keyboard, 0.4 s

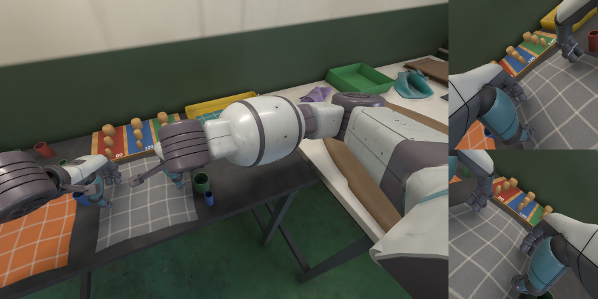R -145 480 324, 0 100 0, -48 0 88, 52, tips 21 22 153, 30 94 155, 6 94 155. L -316 483 272, 1 100 0, 14 0 -99, 52, tips 21 -22 153, 30 -94 154, 5 -95 154. Head -32 49. Camera 530, 0 75 66, 100 0 0

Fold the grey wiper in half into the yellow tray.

R> f15 i1 x1 L> a1 f14 w1 i1 x1
